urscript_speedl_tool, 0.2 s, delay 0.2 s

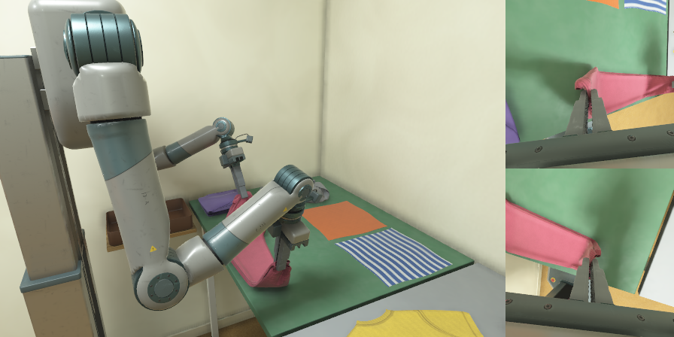R 54 535 765, -11 97 23, 43 26 -87, 5. L -50 496 1136, 26 88 -39, 38 -46 -80, 7. Base. Camera 1414, -1 33 94, 100 3 0

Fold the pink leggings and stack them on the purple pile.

speedl(in_tool([0.041, -0.051, -0.055, 0.05, 0.00, -0.13]), a=5) # right
rq_move(242) # right
speedl(in_tool([0.007, 0.067, -0.055, -0.12, 0.07, -0.12]), a=5) # left
rq_move(239) # left
set_base([0.000, 0.000, 0.00])
